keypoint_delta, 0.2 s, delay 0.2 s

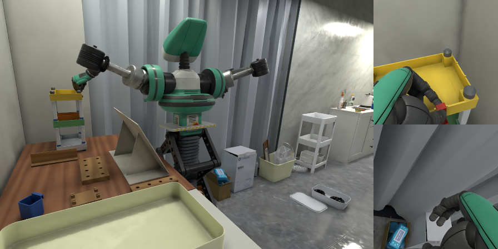R 301 183 1703, 0 100 1, -11 -1 99, 36, tips 15 21 124, 24 73 126, 6 73 126, -10 40 66, -21 39 60. L -660 134 1269, -31 85 43, 82 2 57, 0, tips 16 -36 125, 16 -56 125, 7 -45 62, -10 -43 56, -22 -42 51. Base. Camera 479, 1 25 97, 100 -4 0

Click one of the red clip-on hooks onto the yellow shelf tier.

R500500500499500505500500496t500500500i501500500r500500500l500500500 L501504498499498501500499501t502487496i502512496m500500500r500500500l501501501 B500500500
